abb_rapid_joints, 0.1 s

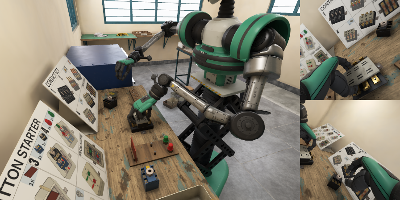R joints -20 88 -1 122 163 -1 -89, 471 -237 151, 44 32 -84, 68 49 54, 15, tips 15 32 124, 24 62 126, 6 61 125, -10 40 66, -21 40 59. L joints 30 30 -52 119 9 -85 57, 439 51 51, 1 -4 -100, -100 2 -1, 51, tips 15 -12 124, 24 -78 126, 7 -78 125, -10 -43 56, -22 -42 51. Torso joints 282. Base. Camera 607 627 504, -30 -81 -50, -94 33 2
T_ROB_R: MoveAbsJ [-20.2,87.5,-0.5,122.4,162.9,-0.9,-89.3], vmax, fine, tool0;
T_ROB_R: g_MoveTo 14.7;
T_ROB_R: Set_thumb [14.8,32.0,124.4];
T_ROB_R: Set_index [23.6,61.9,125.6];
T_ROB_R: Set_middle [6.3,61.5,125.4];
T_ROB_R: Set_ring [-9.9,40.2,65.7];
T_ROB_R: Set_little [-21.1,39.5,59.3];
T_ROB_L: MoveAbsJ [29.9,30.3,-52.0,118.9,9.0,-85.1,57.4], vmax, fine, tool0;
T_ROB_L: g_MoveTo 51.0;
T_ROB_L: Set_thumb [15.5,-12.5,124.4];
T_ROB_L: Set_index [24.2,-78.4,125.5];
T_ROB_L: Set_middle [6.6,-78.5,124.9];
T_ROB_L: Set_ring [-10.2,-43.0,56.0];
T_ROB_L: Set_little [-22.0,-41.9,50.8];
Set_torso [282.2];
Set_base [0.0,0.0,0.0];

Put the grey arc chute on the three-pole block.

T_ROB_R: MoveAbsJ [-20.0,87.5,-0.7,122.4,162.9,-0.9,-89.3], vmax, fine, tool0;
T_ROB_R: Set_thumb [14.7,32.1,124.4];
T_ROB_R: Set_index [23.1,61.6,125.6];
T_ROB_R: Set_middle [6.2,61.1,125.3];
T_ROB_R: Set_ring [-9.9,40.2,65.6];
T_ROB_R: Set_little [-21.6,39.7,59.3];
T_ROB_L: MoveAbsJ [30.0,30.2,-51.9,118.7,9.2,-85.0,57.3], vmax, fine, tool0;
T_ROB_L: g_MoveTo 36.5;
T_ROB_L: Set_thumb [17.1,-30.8,122.2];
T_ROB_L: Set_index [22.6,-69.1,123.9];
T_ROB_L: Set_middle [6.3,-70.0,123.1];
T_ROB_L: Set_ring [-10.6,-42.4,55.9];
T_ROB_L: Set_little [-21.6,-41.9,50.7];
